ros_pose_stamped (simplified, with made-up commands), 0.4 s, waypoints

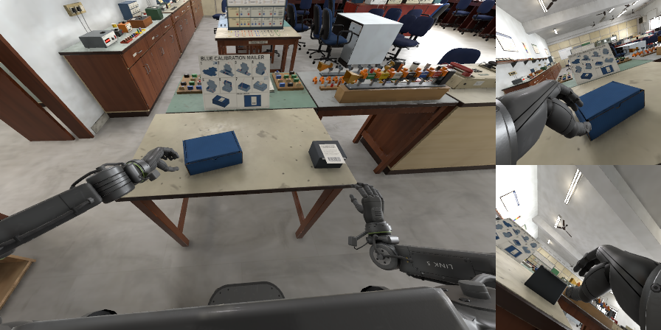R 404 -399 84, 91 -2 -42, 42 -1 91, 29, tips 12 18 105, 18 60 105, 3 60 105, -10 61 102, -24 63 92. L 513 214 166, 36 -43 -83, -93 -12 -34, 30, tips 13 -18 104, 18 -60 105, 3 -61 105, -11 -60 102, -23 -63 92. Base. Head -4 50. Camera 129 -6 592, 64 -4 -77, -7 -100 0
right_pose: {position: {x: 0.4044, y: -0.3994, z: 0.0841}, orientation: {x: 0.603, y: 0.589, z: 0.376, w: 0.384}}
right_gripper: {position: 0.0293}
right_thumb: {thumb_x: 0.0124, thumb_y: 0.0183, thumb_z: 0.1047}
right_index: {index_x: 0.0176, index_y: 0.0599, index_z: 0.1051}
right_middle: {middle_x: 0.0031, middle_y: 0.0605, middle_z: 0.1052}
right_ring: {ring_x: -0.0103, ring_y: 0.0607, ring_z: 0.1022}
right_little: {little_x: -0.0236, little_y: 0.0626, little_z: 0.0917}
left_pose: {position: {x: 0.5133, y: 0.2144, z: 0.1665}, orientation: {x: 0.687, y: -0.664, z: 0.293, w: 0.034}}
left_gripper: {position: 0.0298}
left_thumb: {thumb_x: 0.0127, thumb_y: -0.0180, thumb_z: 0.1044}
left_index: {index_x: 0.0176, index_y: -0.0603, index_z: 0.1049}
left_middle: {middle_x: 0.0033, middle_y: -0.0605, middle_z: 0.1048}
left_ring: {ring_x: -0.0108, ring_y: -0.0603, ring_z: 0.1024}
left_little: {little_x: -0.0234, little_y: -0.0626, little_z: 0.0917}
base: {forward: 0.0000, left: 0.0000, turn_left: 0.000}
head: {pan: -0.069, tilt: 0.872}

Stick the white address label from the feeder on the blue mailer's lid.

right_pose: {position: {x: 0.5113, y: -0.4002, z: 0.0844}, orientation: {x: 0.608, y: 0.584, z: 0.374, w: 0.386}}
right_gripper: {position: 0.0294}
right_thumb: {thumb_x: 0.0124, thumb_y: 0.0180, thumb_z: 0.1047}
right_index: {index_x: 0.0176, index_y: 0.0599, index_z: 0.1055}
right_middle: {middle_x: 0.0028, middle_y: 0.0602, middle_z: 0.1054}
right_ring: {ring_x: -0.0104, ring_y: 0.0606, ring_z: 0.1022}
right_little: {little_x: -0.0235, little_y: 0.0625, little_z: 0.0917}
left_pose: {position: {x: 0.5135, y: 0.2143, z: 0.1663}, orientation: {x: 0.688, y: -0.664, z: 0.293, w: 0.035}}
left_gripper: {position: 0.0309}
left_thumb: {thumb_x: 0.0128, thumb_y: -0.0178, thumb_z: 0.1046}
left_ring: {ring_x: -0.0109, ring_y: -0.0605, ring_z: 0.1024}
left_little: {little_x: -0.0233, little_y: -0.0627, little_z: 0.0917}
